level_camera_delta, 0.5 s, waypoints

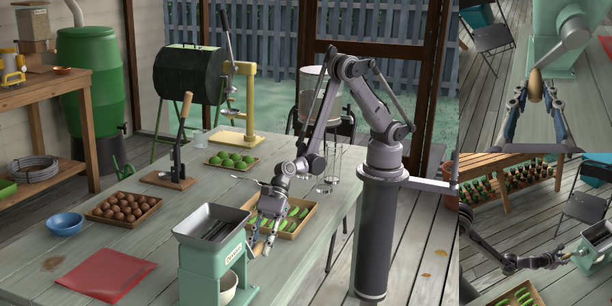R 73 713 1180, -34 64 -68, -89 1 45, 28. Camera 1559, 0 35 94, 100 1 0

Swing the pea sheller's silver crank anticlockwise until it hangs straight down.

R456508524500501500496
